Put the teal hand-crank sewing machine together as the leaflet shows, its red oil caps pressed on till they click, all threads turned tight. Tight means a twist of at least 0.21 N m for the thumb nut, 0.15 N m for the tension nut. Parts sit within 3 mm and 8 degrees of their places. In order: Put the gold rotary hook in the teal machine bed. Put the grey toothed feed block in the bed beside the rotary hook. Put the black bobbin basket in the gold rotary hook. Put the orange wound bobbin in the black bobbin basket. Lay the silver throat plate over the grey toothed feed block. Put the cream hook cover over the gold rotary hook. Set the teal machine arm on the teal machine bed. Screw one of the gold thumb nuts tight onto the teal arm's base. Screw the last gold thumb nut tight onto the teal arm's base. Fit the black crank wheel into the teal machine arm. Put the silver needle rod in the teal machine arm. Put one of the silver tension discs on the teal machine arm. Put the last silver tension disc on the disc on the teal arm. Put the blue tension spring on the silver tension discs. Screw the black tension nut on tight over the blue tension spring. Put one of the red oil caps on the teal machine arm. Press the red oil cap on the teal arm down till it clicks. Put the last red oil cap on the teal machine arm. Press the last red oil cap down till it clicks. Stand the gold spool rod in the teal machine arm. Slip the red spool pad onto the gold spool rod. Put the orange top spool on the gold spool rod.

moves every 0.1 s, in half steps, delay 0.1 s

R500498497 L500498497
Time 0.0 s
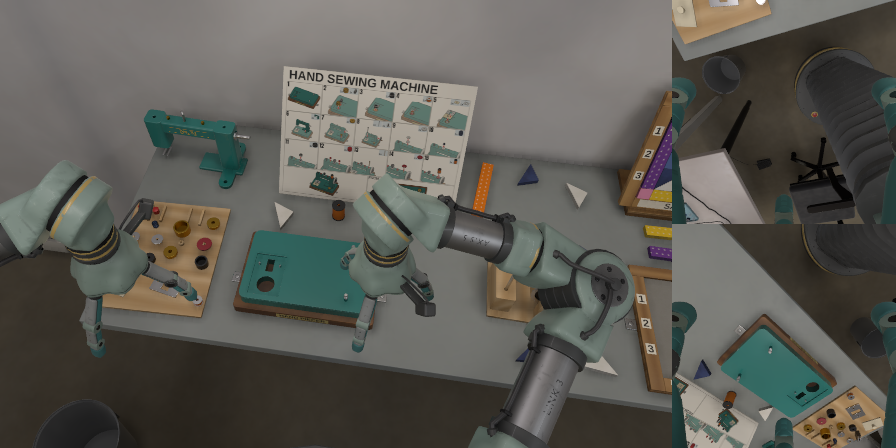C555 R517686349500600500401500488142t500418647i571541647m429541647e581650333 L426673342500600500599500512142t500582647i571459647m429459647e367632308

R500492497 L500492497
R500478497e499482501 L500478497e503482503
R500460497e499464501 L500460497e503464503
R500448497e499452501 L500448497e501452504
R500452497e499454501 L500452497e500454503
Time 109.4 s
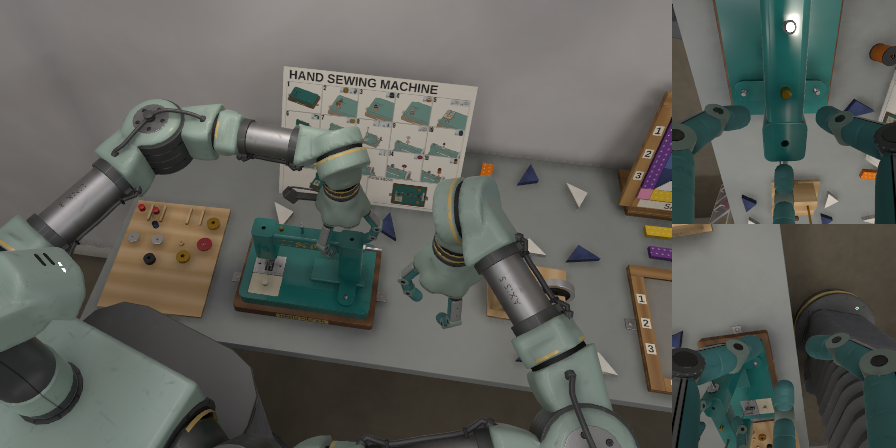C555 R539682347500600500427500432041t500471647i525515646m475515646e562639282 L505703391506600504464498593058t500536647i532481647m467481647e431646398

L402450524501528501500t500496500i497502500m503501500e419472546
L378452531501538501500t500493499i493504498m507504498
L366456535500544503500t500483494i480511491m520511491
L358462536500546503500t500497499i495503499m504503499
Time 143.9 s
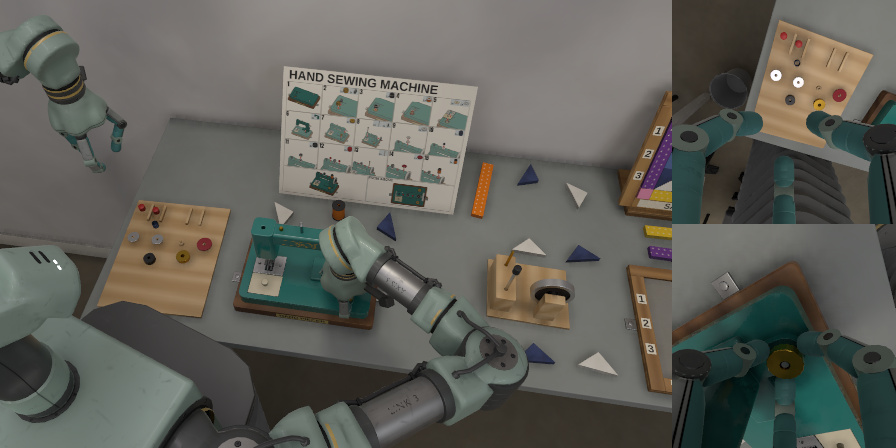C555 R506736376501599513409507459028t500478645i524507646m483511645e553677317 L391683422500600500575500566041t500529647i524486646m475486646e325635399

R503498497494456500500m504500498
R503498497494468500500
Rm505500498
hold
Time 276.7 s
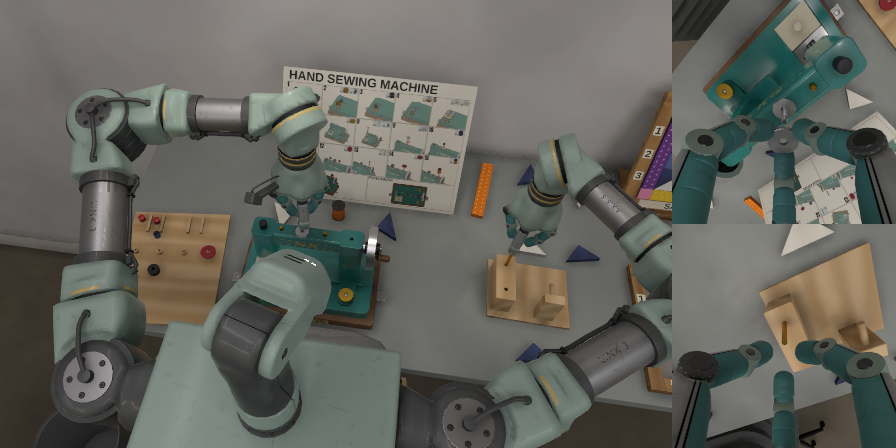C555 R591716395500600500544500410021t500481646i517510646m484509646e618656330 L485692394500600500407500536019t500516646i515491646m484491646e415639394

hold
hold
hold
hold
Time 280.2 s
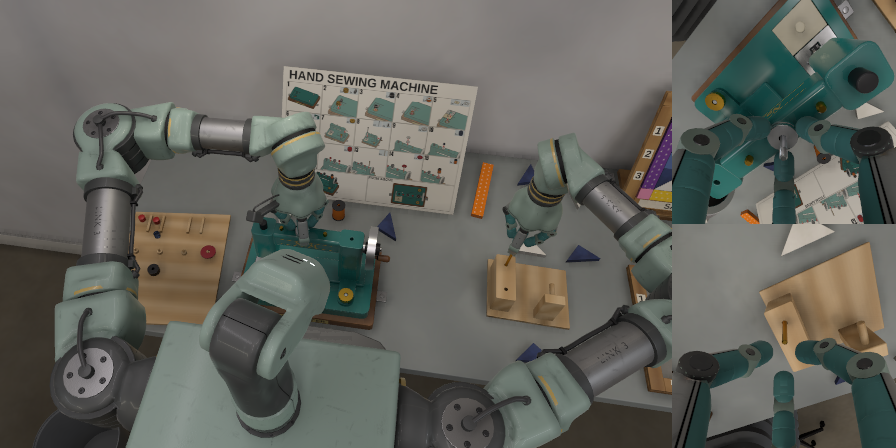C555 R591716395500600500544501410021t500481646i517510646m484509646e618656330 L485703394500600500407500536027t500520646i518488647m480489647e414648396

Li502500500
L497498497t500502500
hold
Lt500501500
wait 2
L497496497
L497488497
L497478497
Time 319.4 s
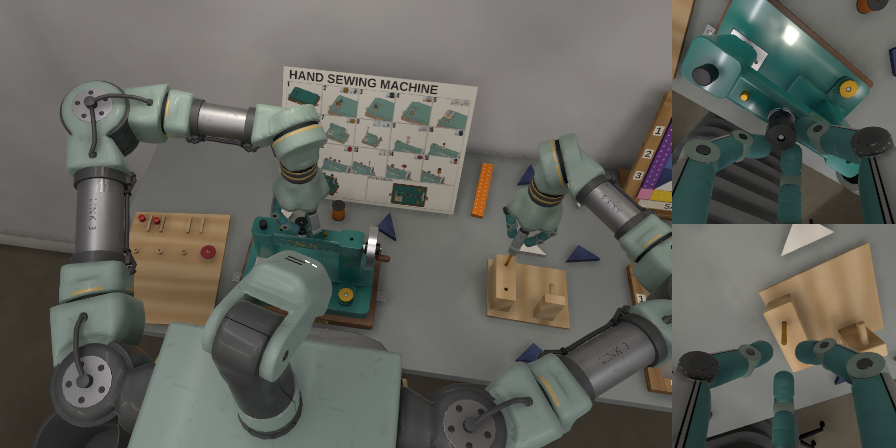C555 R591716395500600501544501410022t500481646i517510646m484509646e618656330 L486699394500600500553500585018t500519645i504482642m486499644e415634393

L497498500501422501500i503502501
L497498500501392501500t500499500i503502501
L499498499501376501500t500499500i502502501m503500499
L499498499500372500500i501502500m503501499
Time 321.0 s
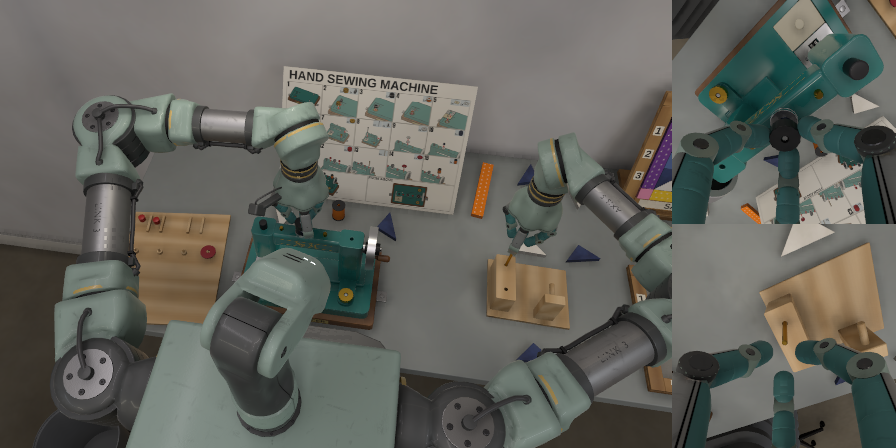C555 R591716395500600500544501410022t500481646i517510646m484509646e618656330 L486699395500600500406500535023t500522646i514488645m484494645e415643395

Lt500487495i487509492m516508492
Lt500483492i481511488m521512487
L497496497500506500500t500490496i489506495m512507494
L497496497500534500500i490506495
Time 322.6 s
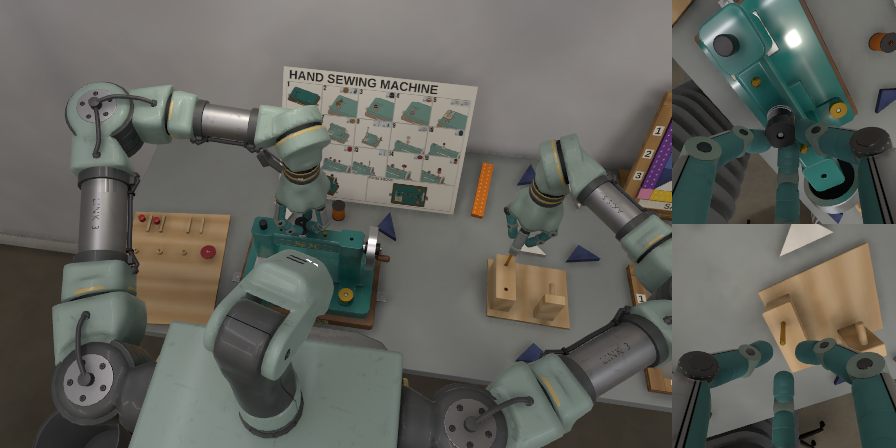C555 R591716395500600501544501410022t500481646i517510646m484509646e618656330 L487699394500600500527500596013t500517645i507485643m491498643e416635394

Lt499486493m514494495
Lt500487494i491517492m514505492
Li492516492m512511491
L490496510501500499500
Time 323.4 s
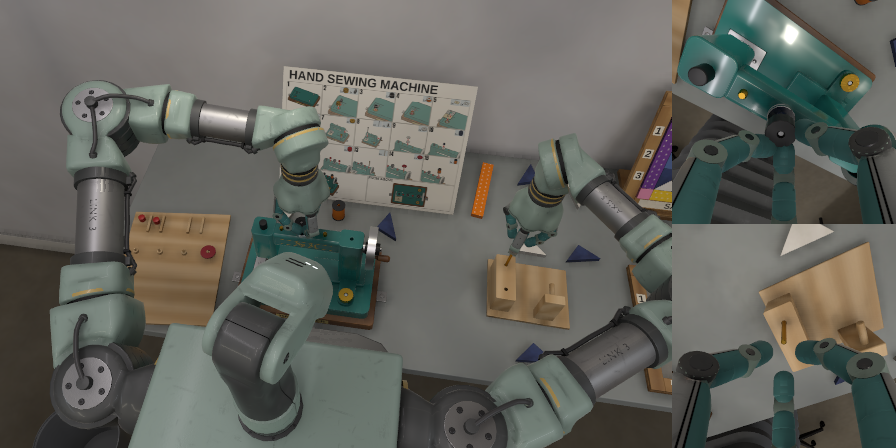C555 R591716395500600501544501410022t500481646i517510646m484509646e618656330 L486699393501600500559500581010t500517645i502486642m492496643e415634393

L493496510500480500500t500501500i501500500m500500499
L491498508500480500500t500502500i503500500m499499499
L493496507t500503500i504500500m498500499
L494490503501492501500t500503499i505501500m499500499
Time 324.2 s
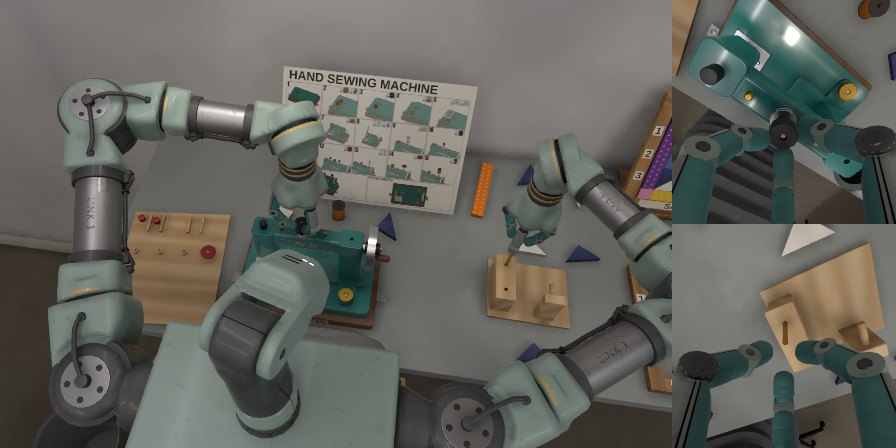C555 R591716395500600500544500410022t500481646i517510646m484509646e618656330 L485697394500600500552500586022t500521646i512486645m485491645e415633393

L453468515t500490496i487510492m513508493
L421482528500500500500t500507505i511494506m490494506
L395496536500502500500i511492506
L377512543500504500500t500508504
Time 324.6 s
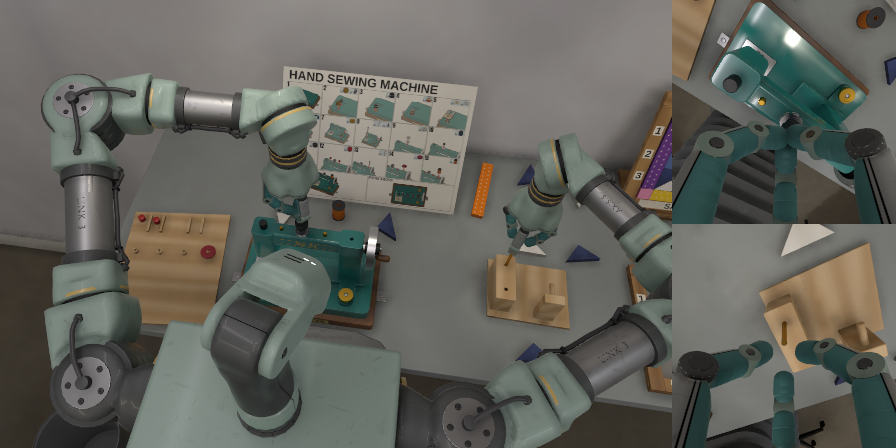C555 R591716395500600500544501410022t500481646i517510646m484509646e618656330 L480692397500600500551500586001t500511642i506498642m493498641e409630391

L370522548500506500500
L368530549
L368536549500504500500
L370542548500504500500
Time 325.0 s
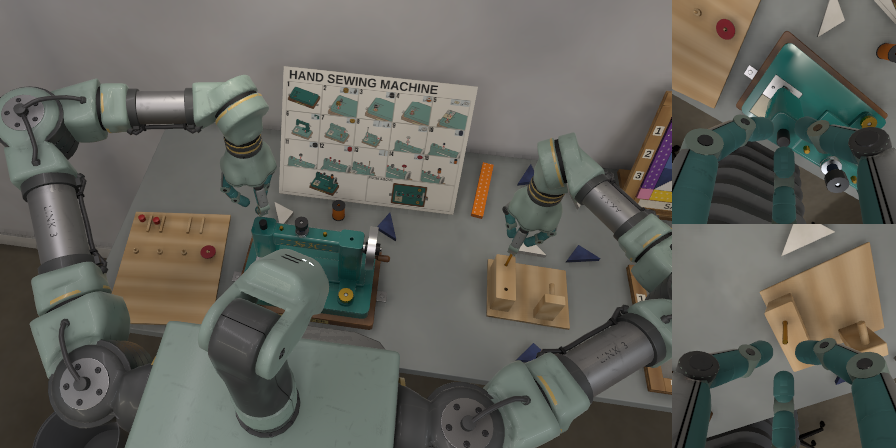C555 R590716395500600501544501410022t500481646i517510646m484509646e618656330 L461695404500600500554500584021t500519646i516491647m484491647e393632386

L370544548500504500500
L371550546500506500500
L371552546
L374556546501504501500
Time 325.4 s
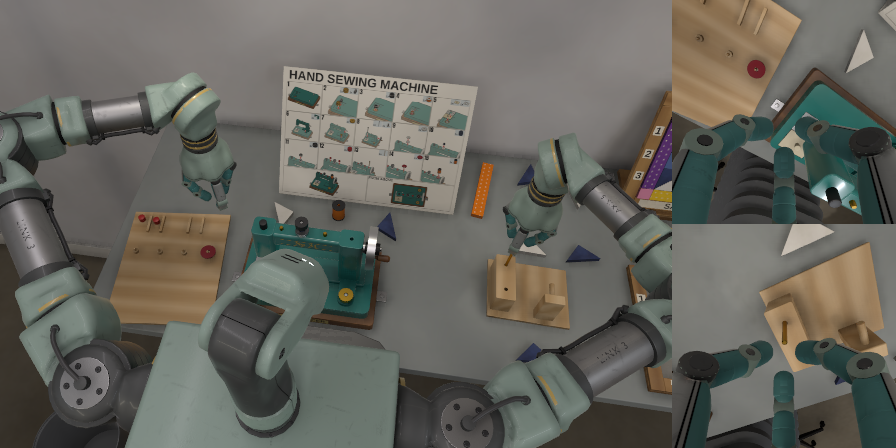C555 R591716395500600500544501410022t500481646i517510646m484509646e618656330 L441702412501600500555500583021t500519646i516490647m484491647e378637380

L374558546501504501500
L375560545501504501500
L378564545501506501500
L380568544
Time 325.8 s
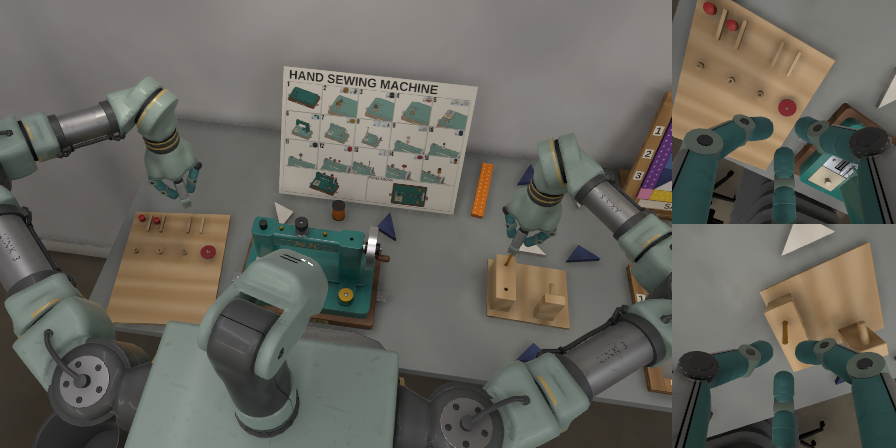C555 R590716395500600500544501410022t500481646i517510646m484509646e618656330 L422711420501600500557500582021t500519646i516490647m484491647e368643374

L384574542500506500500
L388580541
L395584536500504500500
L411582532501504501500
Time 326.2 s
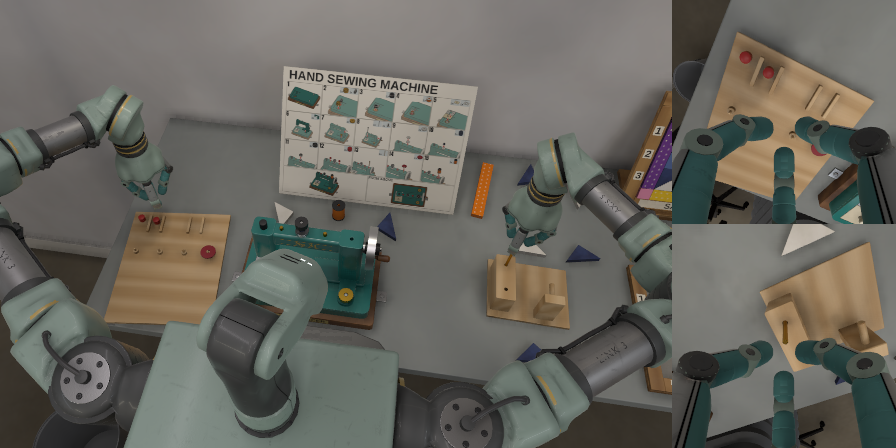C555 R590716395500600501544501410022t500481646i517510646m484509646e618656330 L403723428501600500560500580021t500519646i516490647m484491647e364650370

L429576525
L453560515
L472544508
L486524503
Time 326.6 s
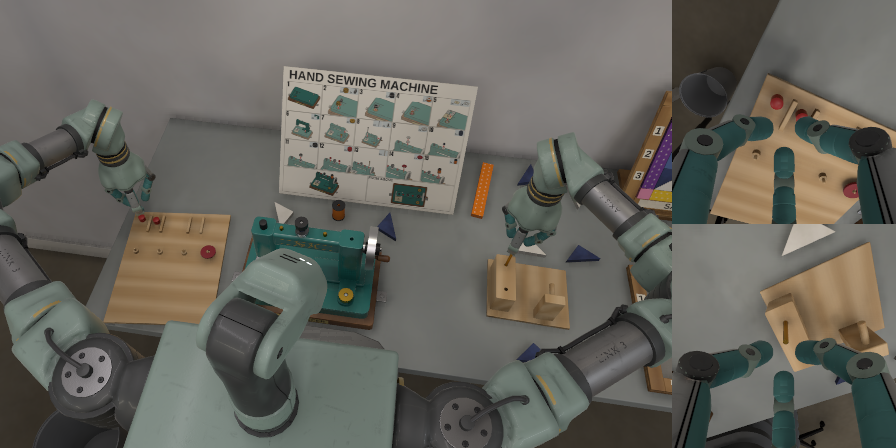C555 R590716395500600500544500410022t500481646i517510646m484509646e618656330 L391735432500600500561500579021t500519646i516490647m484491647e363656370

hold
hold
hold
hold
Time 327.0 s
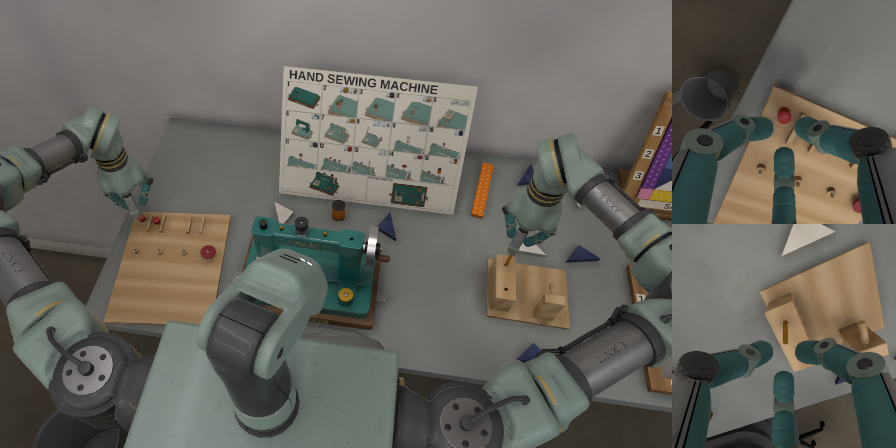C555 R590716395500600500544500410022t500481646i517510646m484509646e618656330 L389739433500600500561500579021t500519646i516490647m484491647e363658370

hold
hold
hold
L501496496
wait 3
L499496499500496500500i501500500
L499496499500492500500
L499496499500484500500
L500498497500474500500
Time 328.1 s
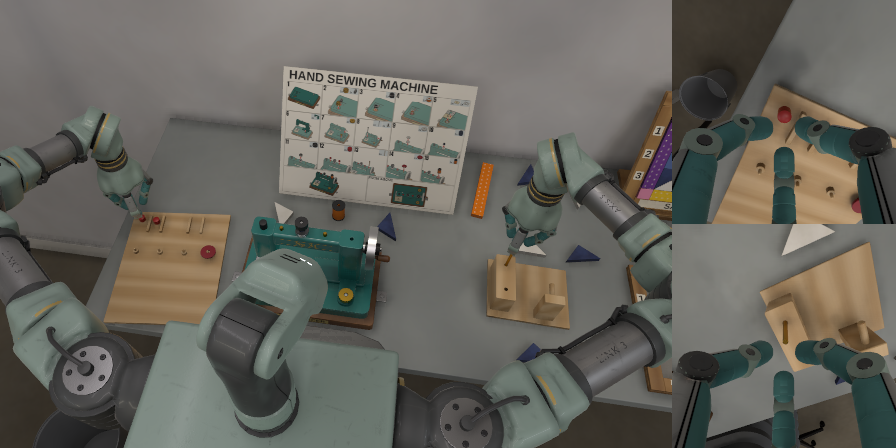C555 R590716395500600500544500410022t500481646i517510646m484509646e618656330 L389739433500600500560500580022t500519646i516490647m484491647e363658370

L500498497500464500500
L500498497500456500500
L500498497500452500500
L500498497500448500500
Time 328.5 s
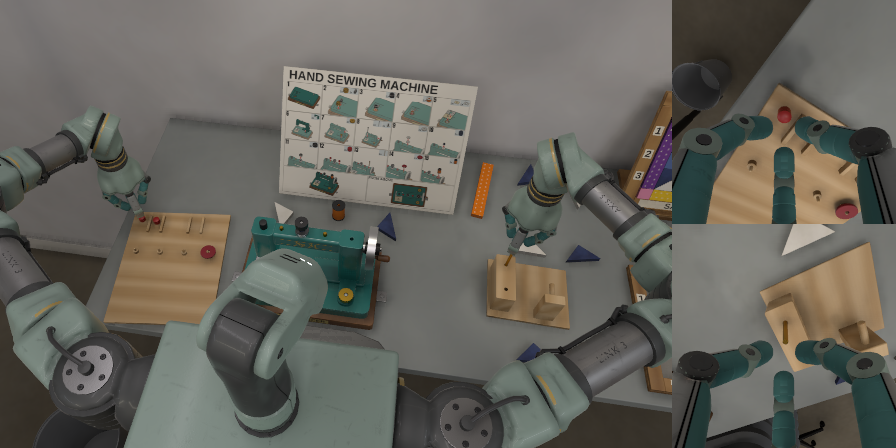C555 R590716395500600500544500410022t500481646i517510646m484509646e618656330 L389739433500600500546500589022t500519646i517490647m484491647e363658370

L500496497500448500500
L500496497500448500500
L499496496501448501500
L499498496501448501500
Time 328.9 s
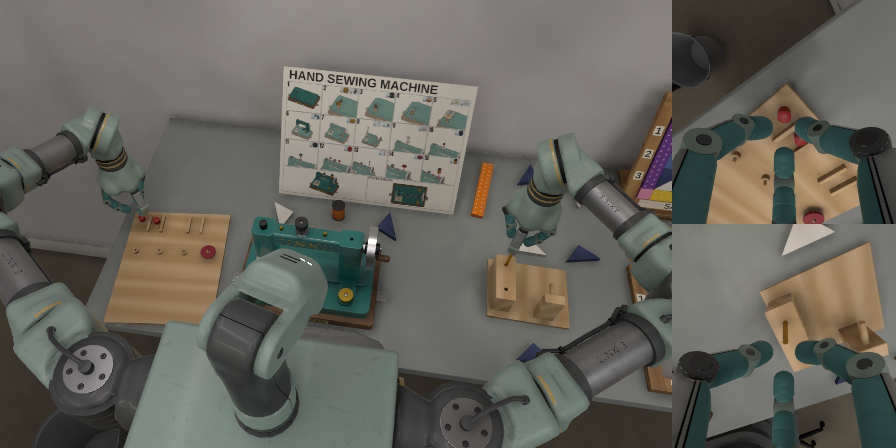C555 R590716395500600500544500410022t500481646i517510646m484509646e618656330 L389738433500600500516500599022t500519646i517490647m484491647e363659370

L499498496500448500500
L499498499500448500500
L499498499500448500500
L499496499500448500500
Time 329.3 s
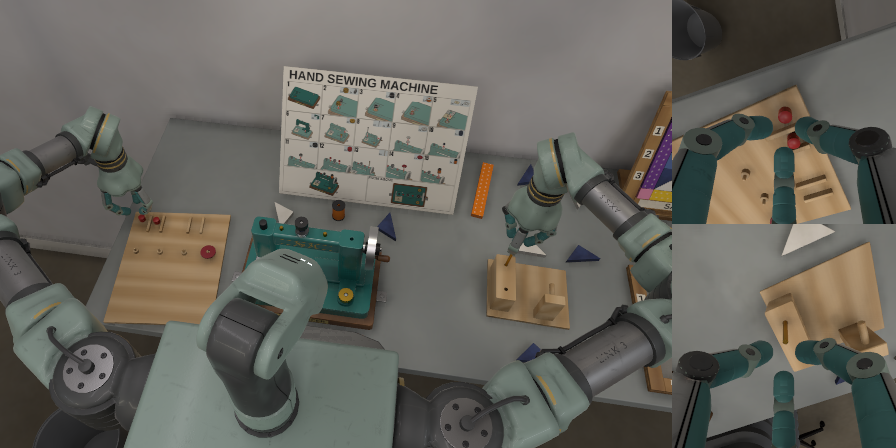C555 R590716395500600500544500410022t500481646i517510646m484509646e618656330 L389739433500600500492500600022t500519646i517490647m484491647e362660370

L500496497500448500500
L500496497500448500500
L500498497500448500500
L500498497500448500500e506498506
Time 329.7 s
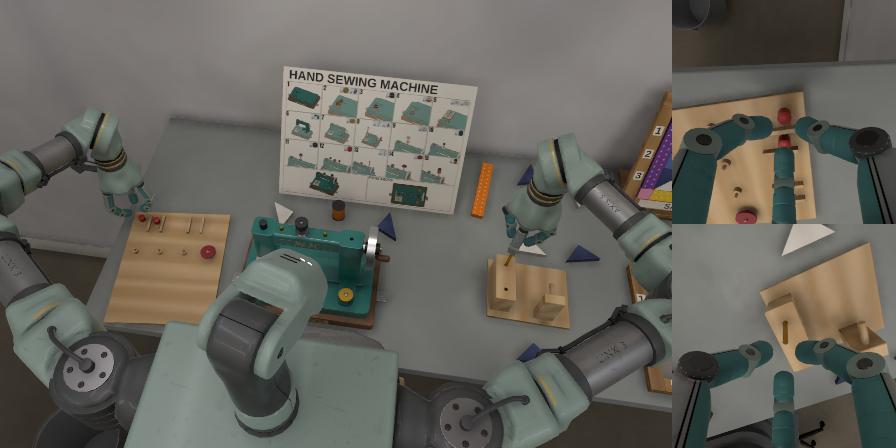C555 R590716395500600500544500410022t500481646i517510646m484509646e618656330 L389738433500600500464500593022t500519646i517490647m484491647e362660370

L500498497500448500500
L500496497501448501500
L500498497501448501500
L500498497500448500500
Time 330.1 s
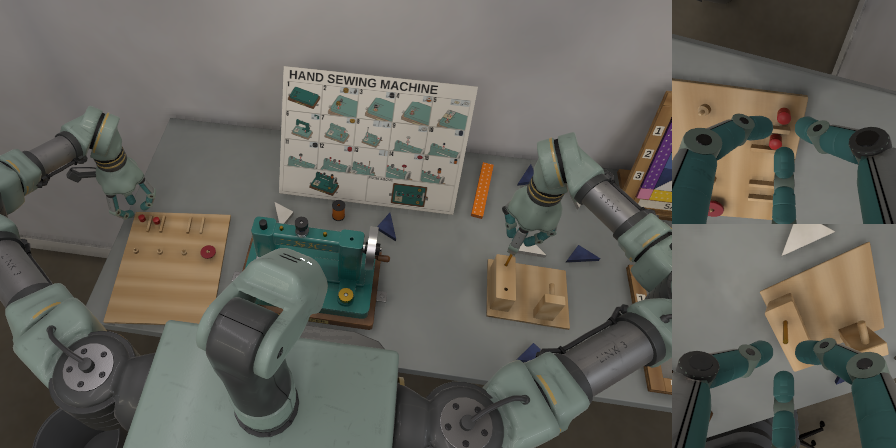C555 R590715395500600500544500410022t500481646i517510646m484509646e618656330 L389739433500600500439500580022t500519646i517490647m484491647e362660370

L499498499500448500500
L499498499500448500500
L499498499500448500500
L500496497500448500500
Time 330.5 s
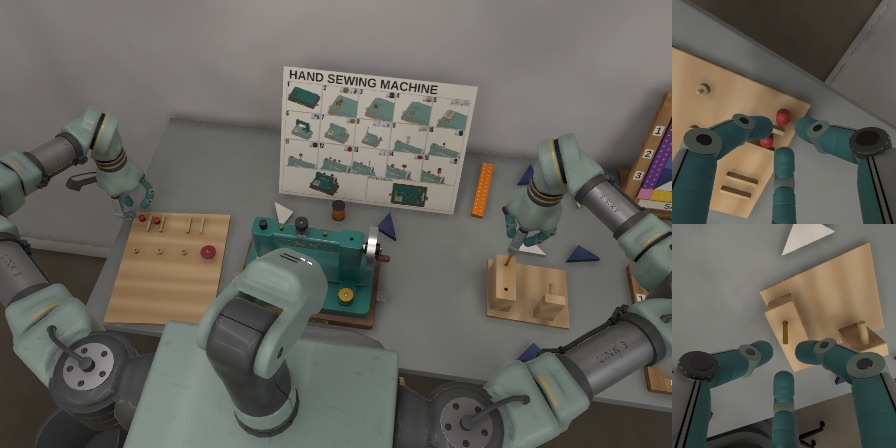C555 R590716395500600500544500410022t500481646i517510646m484509646e618656330 L388739433500600500420500559022t500519646i517490647m484491647e362661370

L500496497500448500500
L500498497500450500500
L500498497500454500500
L500498497500460500500
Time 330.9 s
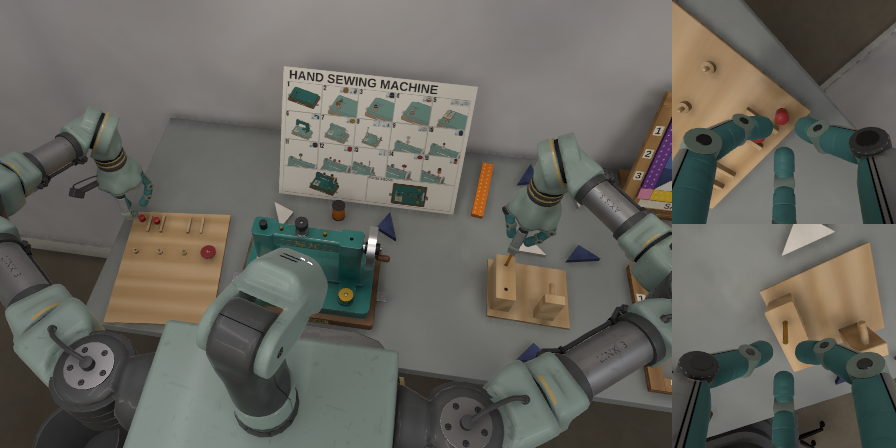C555 R590716395500600500544500410022t500481646i517510646m484509646e618656330 L388739433500600500406500535022t500519646i517490647m484491647e362662369

L500498497500470500500
L500498497500478500500
hold
hold
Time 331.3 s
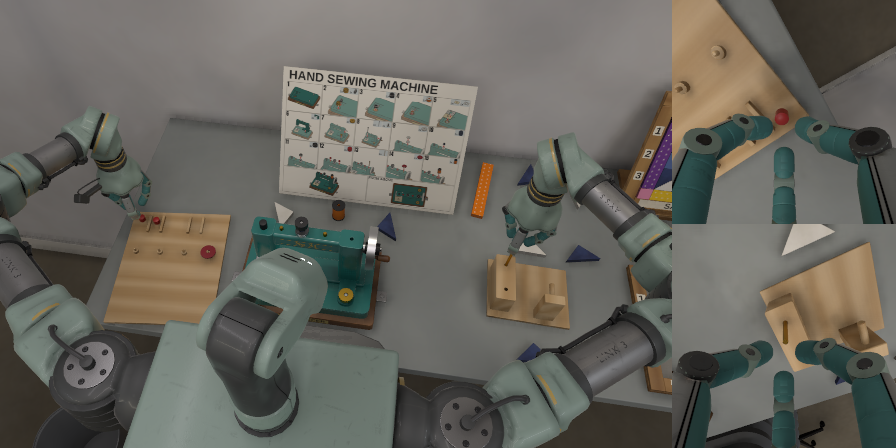C555 R590716395500600500544500410022t500481646i517510646m484509646e618656330 L388739433500600499401500516022t500519646i517490647m484491647e362662369

hold
hold
L501504499
L501514499
L501530499501502501500
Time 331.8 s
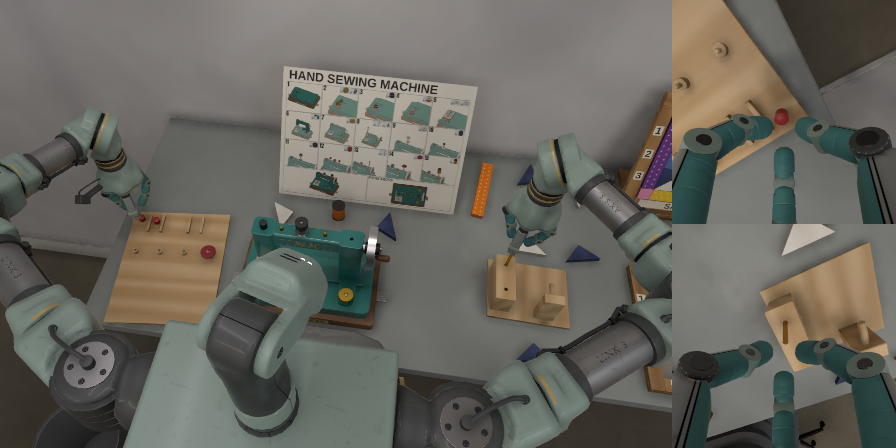C555 R590716395500600500544500410022t500481646i517510646m484509646e618656330 L388739433500600499401500514022t500519646i517490647m484491647e362662369

L501540499
L501540499
L500532500
L500524497501500499500
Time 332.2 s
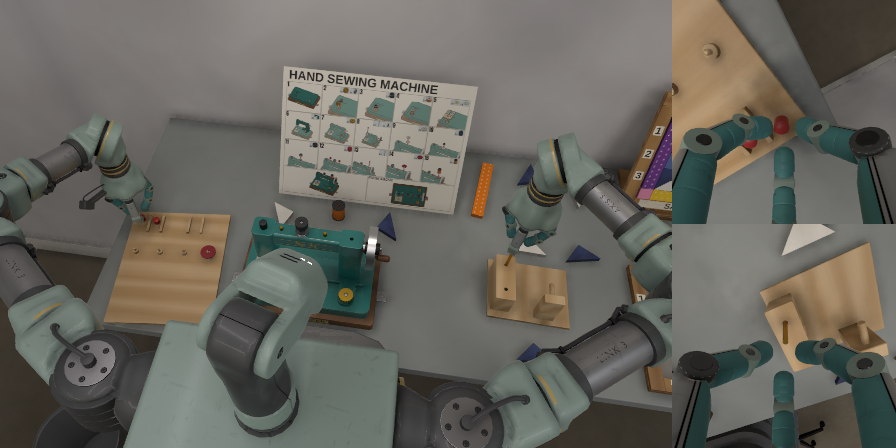C555 R590716395500600500544500410022t500481646i517510646m484509646e618656330 L389744433499600500401499515022t500519646i517490647m484491647e363665370

L500516497t500496500i496502500m504502500
L500512497t500495500m505503500
L500506497i496502500
Lt500495500i495503500m505503500
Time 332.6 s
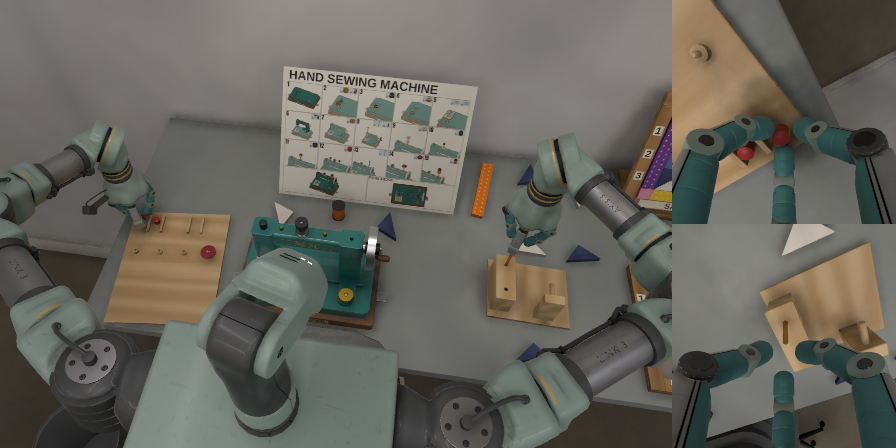C555 R590716395500600500544500410022t500481646i517510646m484509646e618656330 L388748433500600500401500515017t500516646i515492647m486492647e363667370

Lt500495500i499500500m501500500
Lt500499500i498501499m502501499
L500500497t500497498i494503496m507503496
Lt500494496i489507494m512507494
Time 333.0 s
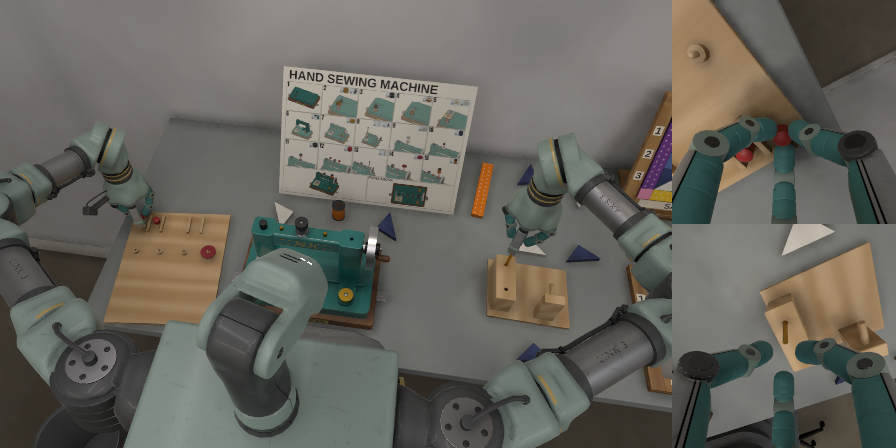C555 R590716395500600500544500410022t500481646i517510646m484509646e618656330 L388749433500600500401500515012t500513647i513492647m488493647e363667370

Lt500491495i487508493m514508492
Li487507493m513507493
Lm512507493
L500496497
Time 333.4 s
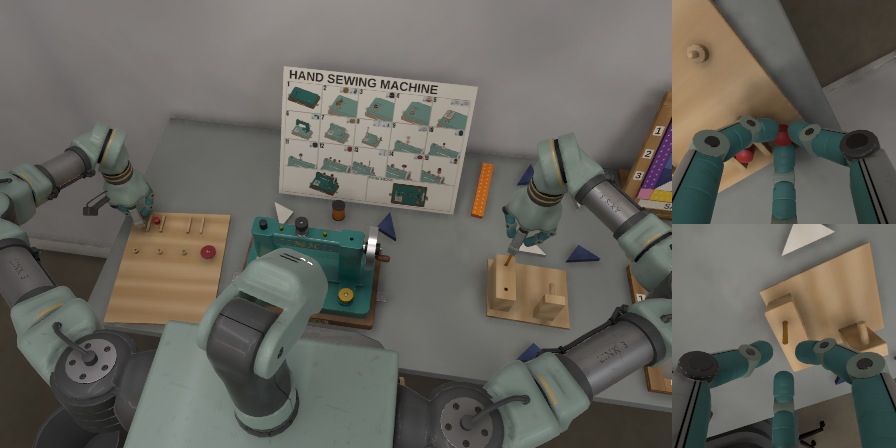C555 R590716395500600500544500410022t500481646i517510646m484509646e618656330 L389749433500600500401500515009t500512646i512494646m489494646e363668370

L500490497
L500484497
L507476496
L516470493
L534458483500504500500
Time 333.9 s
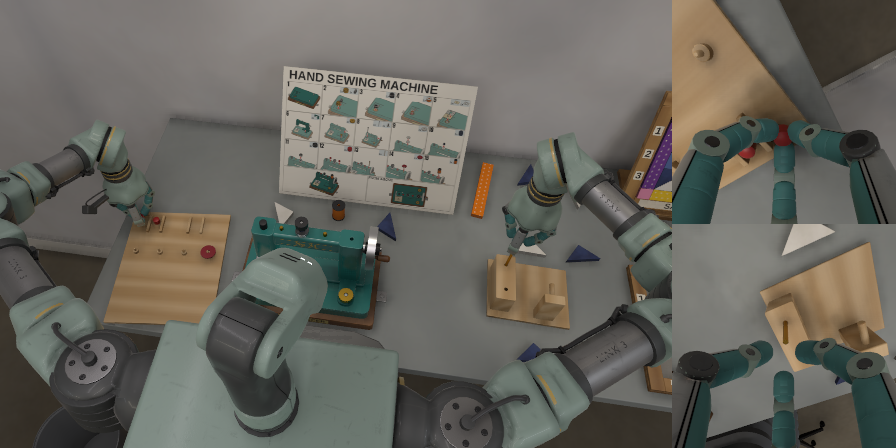C555 R590716395500600500544500410022t500481646i517510646m484509646e618656330 L389747433500600500401500515009t500512646i512494646m489494646e363667370

L551446475500506500500
L574430466500512500500
L589418459500514500500
L601410456500516500500
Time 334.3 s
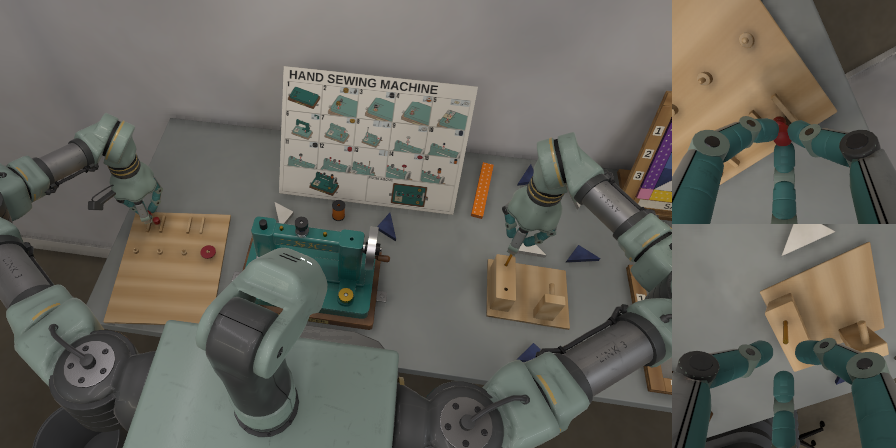C555 R590716395500600500544500410022t500481646i517510646m484509646e618656330 L397739429500600500402500518009t500512646i512494646m489494646e362663369

Re496500507 L606408454500516500500e521452521
L608410452500516500500
L609412451500516500500
L609412451500518500500
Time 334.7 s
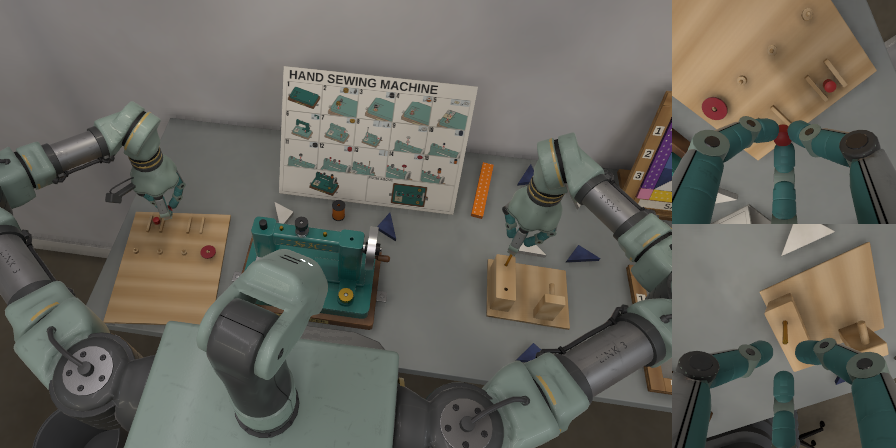C555 R590716395500600500544500410022t500481646i517510646m484509646e618656330 L413725423500600501404499527009t500512646i512494646m489494646e364656371

L610414449500518500500
L612416451499518499500
L613416449499518499500
L615420451497516500500
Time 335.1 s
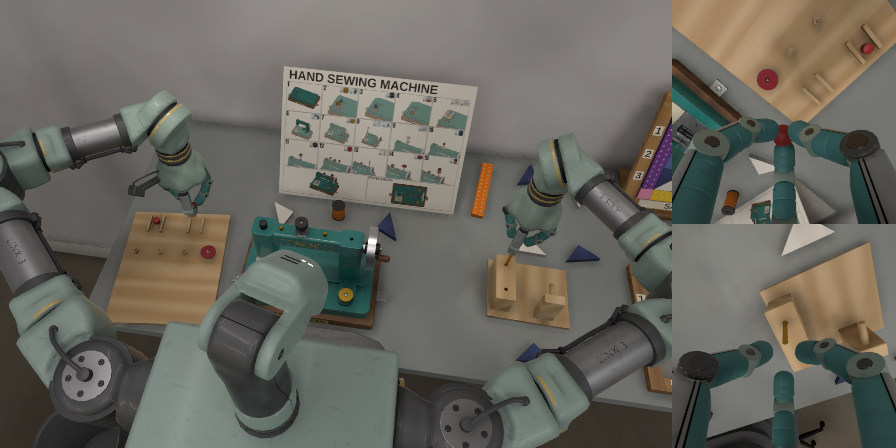C555 R590716395500600500544500410022t500481646i517510646m484509646e618656330 L433710414500600501407499537009t500512646i512494646m489494646e372648378

L616422449499516501500i487505493
L618428448500516500500
L619432447500518500500
L622440444499518499500
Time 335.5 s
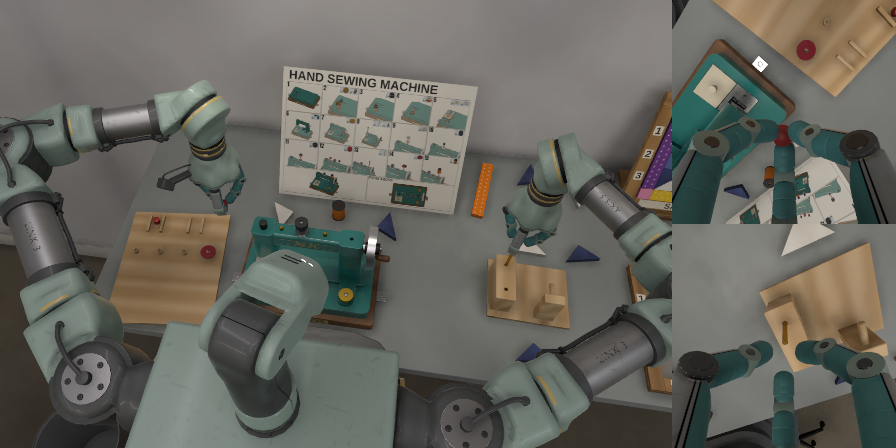C555 R591716395500600500544500410022t500481646i517510646m484509646e618656330 L449700407499600501410499544009t500512646i512493646m489494646e381642383

L622454444499518499500
L610476449499514499500
L593500458500512500500
L565518469
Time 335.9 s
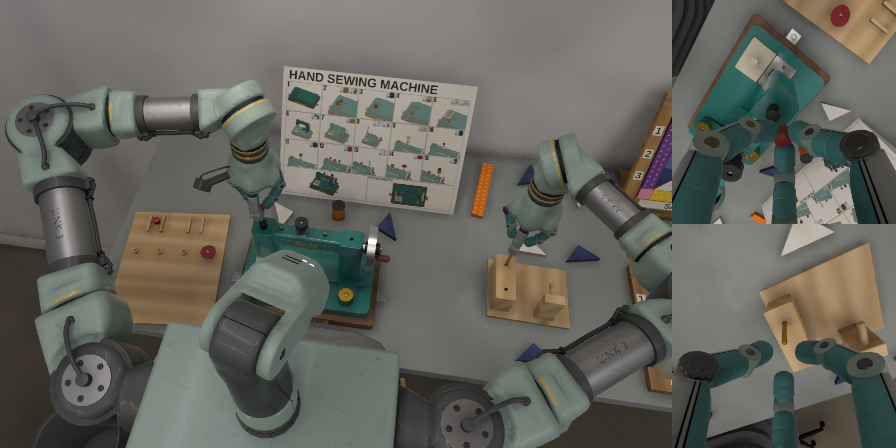C555 R591716395500600500544500410022t500481646i517510646m484509646e618656330 L468694399499600500415499552009t500512646i512493646m489494646e397637389

L538524482
L516518490500502497500
L503510494
Li488506494
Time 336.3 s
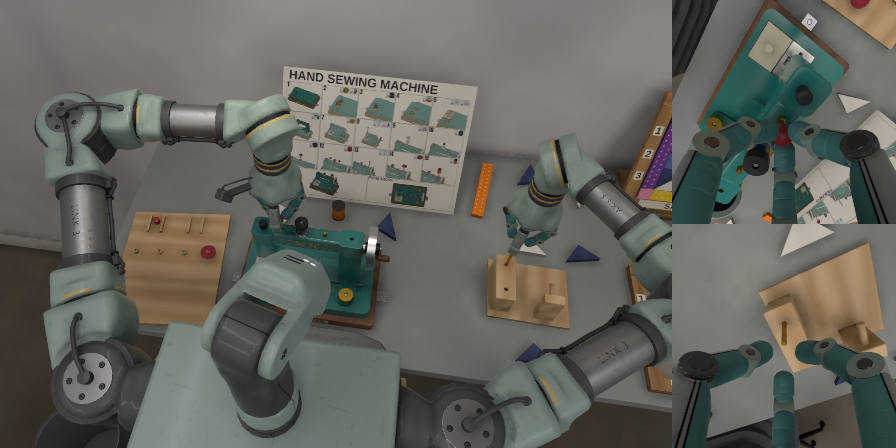C555 R591716395500600500544500410022t500481646i517510646m484509646e618656330 L475697396499600500416499554009t500512646i512493646m489494646e405639392

hold
hold
hold
hold
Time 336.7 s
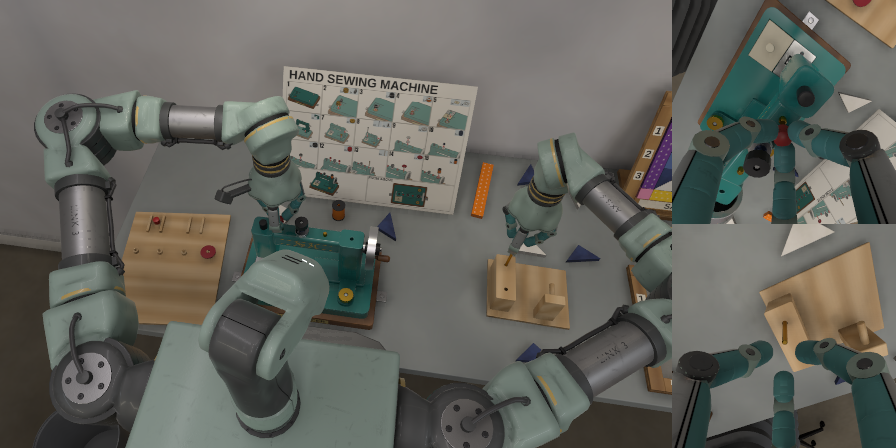C555 R591716395500600501544501410022t500481646i517510646m484509646e618656330 L475697396500600500416500554009t500512646i512493646m489494646e404640392

L496498499
hold
hold
L496498499
hold
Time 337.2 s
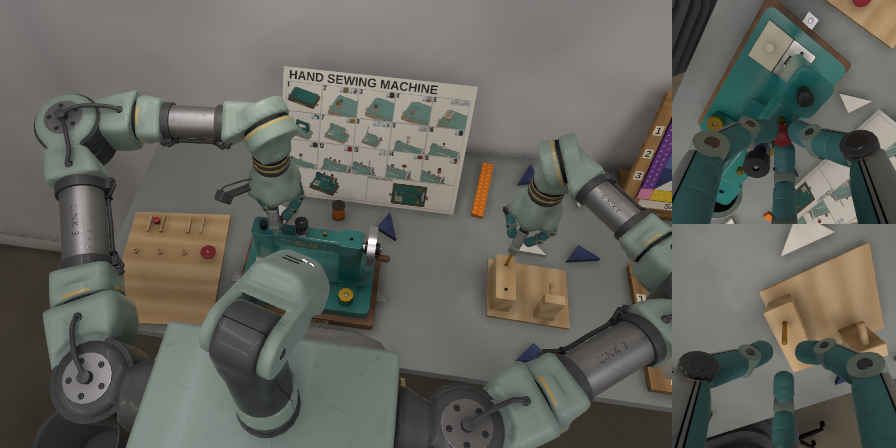C555 R591716395500600500544501410022t500481646i517510646m484509646e618656330 L474698396500600500416500554009t500512646i512493646m489494646e404640392

hold
L499506499
L500514497
L501522496
L501522496
L499518496
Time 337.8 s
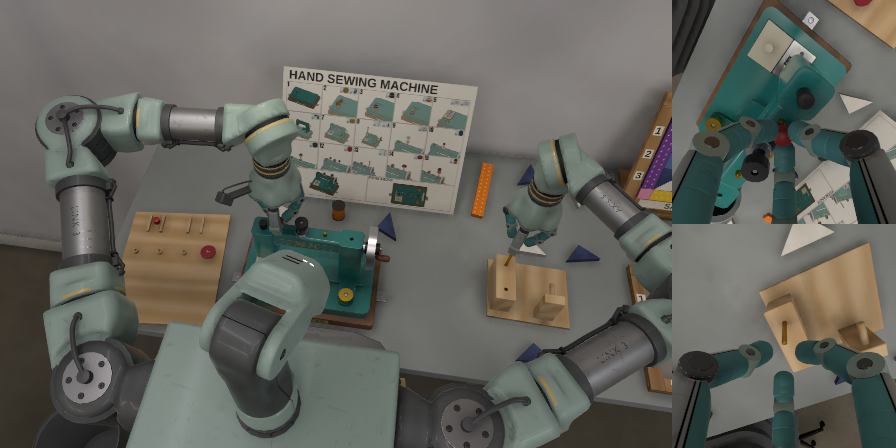C555 R591716395500600500544501410022t500481646i517510646m484509646e618656330 L475699396500600500416500554009t500512646i512493646m489494646e404641393

L497514497
hold
hold
hold
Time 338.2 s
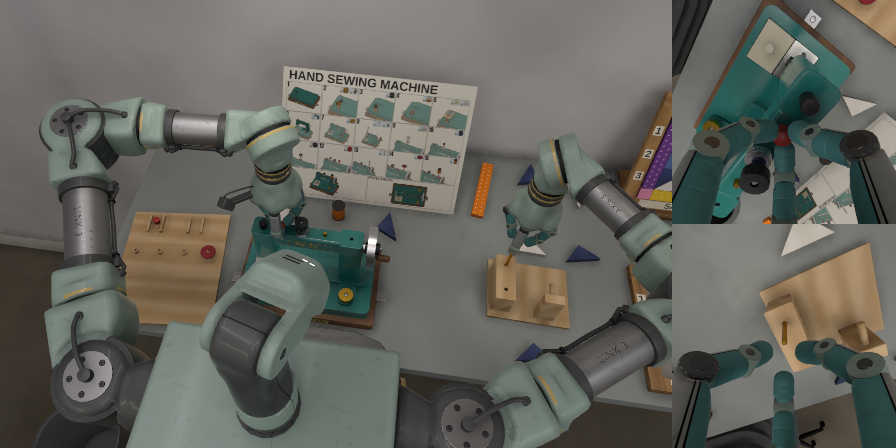C555 R591716395500600500544501410022t500481646i517510646m484509646e618656330 L475702396500600500416500554009t500512646i512493646m489494646e404643393

hold
hold
L497502497t500484491i480512487m521511486
L497504497
Lt500495497i493504496m507504496
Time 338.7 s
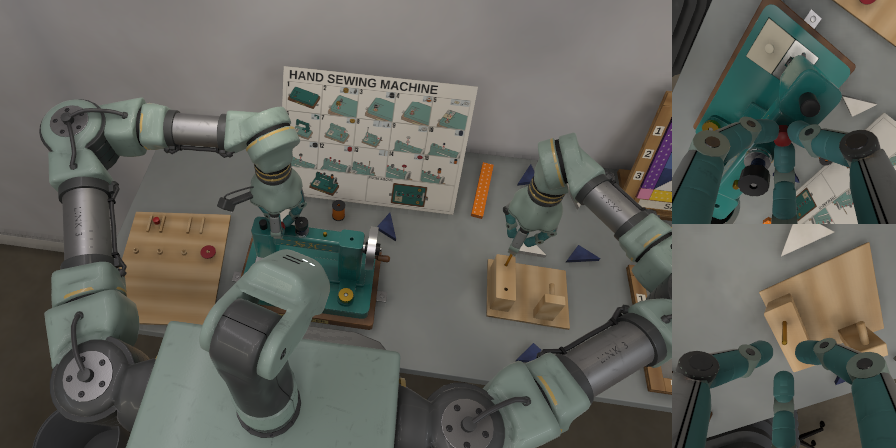C555 R591716395500600500544501410022t500481646i517510646m484509646e618656330 L475703396500600500416500554009t500512646i512494646m489494646e404643393

Lt500501500i501499500m499500500
Lt500503500i502498500m498499500
Lt500504500i503498500m497498500
Li503498500
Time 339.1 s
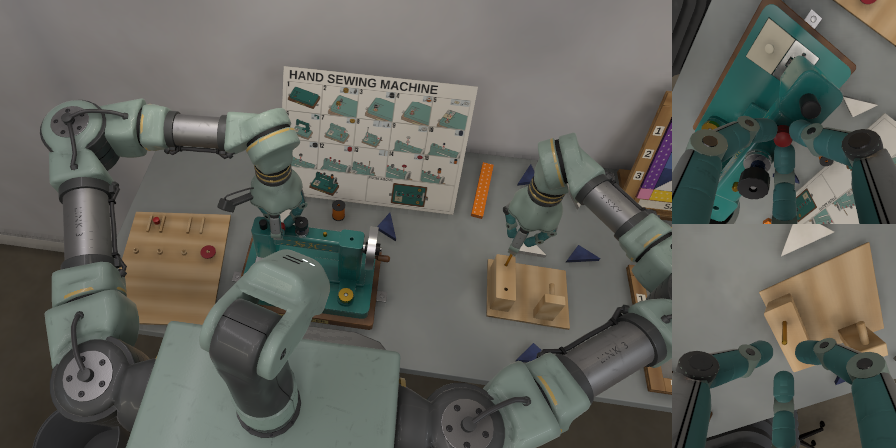C555 R591716395500600500544501410022t500481646i517510646m484509646e618656330 L475703396500600500416500554013t500514646i514492646m487493647e404643393

Li502499500m498499500
L499498499m498499500
Lt500501501m498499500
hold
L499496499m499499500
L497490497t500501500
L499484496t500496500i497502500m504502500
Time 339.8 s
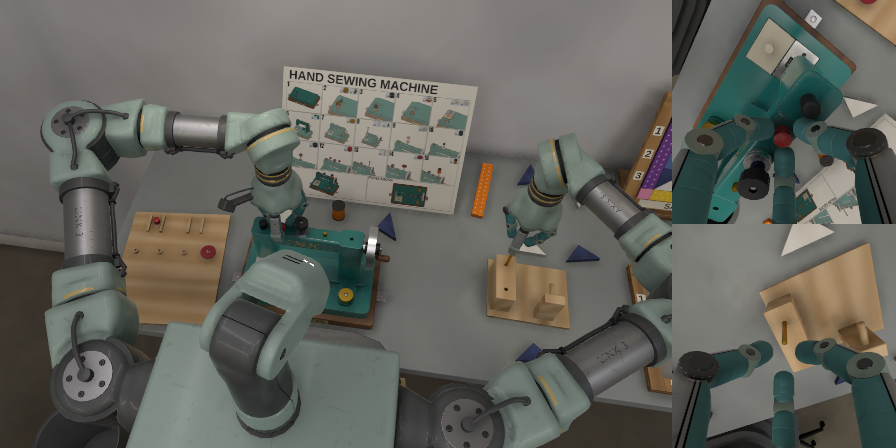C555 R591716395500600500544501410022t500481646i517510646m484509646e618656330 L475703396500600500416500554020t500517647i516491646m484491647e405644393

L499478496t500495500i496502500
L499478496m504502500
L499482499t500495500i496502500m505502500
Lt500495500i496502500m505502500
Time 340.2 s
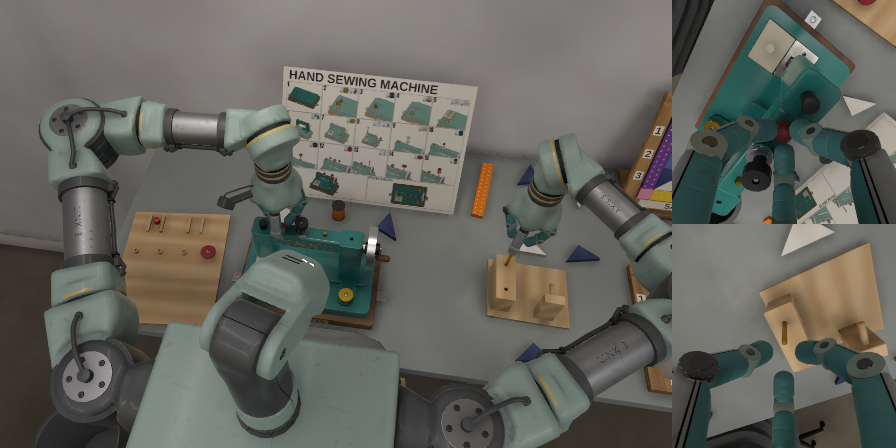C555 R591716395500600500544501410022t500481646i517510646m484509646e618656330 L475701396500600500416500554012t500513647i513493646m487493647e405642393

L499498499t500495500i496502500m505503500
L499504499t500495500i496502500m505503500
L497506497t500495500i496503500m505503500
Li496503500
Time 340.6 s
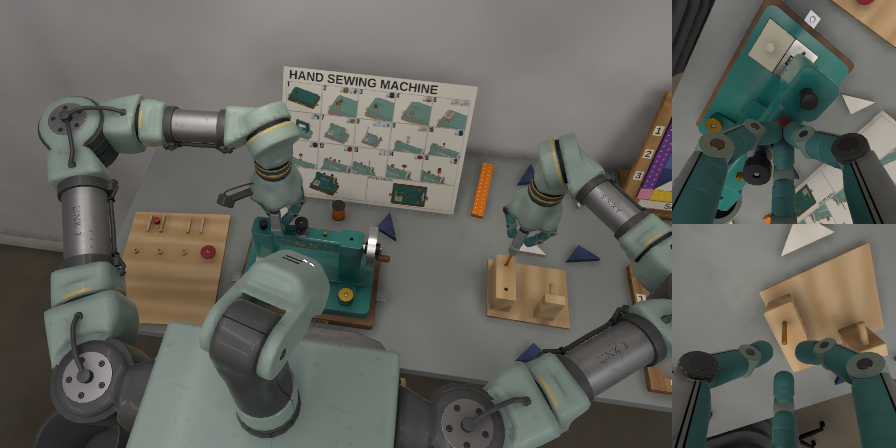C555 R591716395500600500544501410022t500481646i517510646m484509646e618656330 L475700396500600500416500554002t500508647i509495647m492495647e405642393

Lt500498499i499501499m502502498
Lt500493496i493505495m509506494
Lt500492496i491505495m510506494
hold
